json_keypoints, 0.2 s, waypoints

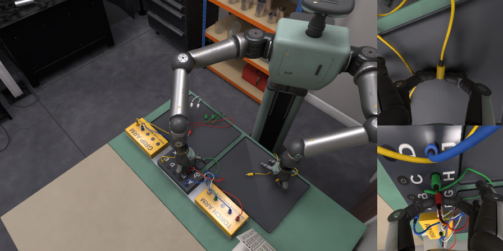R 586 -395 66, 7 22 -97, -86 50 6, 11, tips 0 -18 129, 23 77 145, 0 11 131, -23 78 145. L 498 14 4, -3 -3 -100, 78 62 -4, 13, tips 0 16 128, 23 -102 129, 0 -14 131, -23 -103 129. Base. Camera 1177 -205 1271, -56 -18 -81, -29 96 -1
{"right": {"points": [577.4, -421.6, 182.3, 598.7, -402.5, 64.8, 572.4, -387.1, 66.5], "thumb": [0.0, -17.7, 129.2], "index": [23.0, 77.0, 144.8], "middle": [0.0, 10.5, 131.3], "ring": [-23.0, 78.1, 145.2]}, "left": {"points": [501.0, 17.2, 123.6, 510.7, 23.8, 3.1, 484.8, 3.2, 4.4], "thumb": [0.0, 16.4, 128.0], "index": [23.0, -102.4, 129.2], "middle": [0.0, -14.4, 130.5], "ring": [-23.0, -102.5, 129.3]}, "base": [0.0, 0.0, 0.000]}

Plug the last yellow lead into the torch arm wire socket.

{"right": {"points": [578.3, -421.8, 181.0, 600.8, -403.5, 63.4, 571.9, -386.7, 65.2], "thumb": [0.0, -19.6, 129.2], "index": [23.0, 78.6, 144.2], "middle": [0.0, 13.0, 131.2], "ring": [-23.0, 79.5, 144.8]}, "left": {"points": [500.0, 17.1, 119.7, 507.0, 22.0, -0.9, 484.6, 4.2, 0.5], "thumb": [0.0, 15.9, 129.0], "index": [23.0, -103.2, 128.5], "middle": [0.0, -10.6, 130.7], "ring": [-23.0, -101.9, 129.1]}, "base": [-0.1, 0.0, 0.000]}
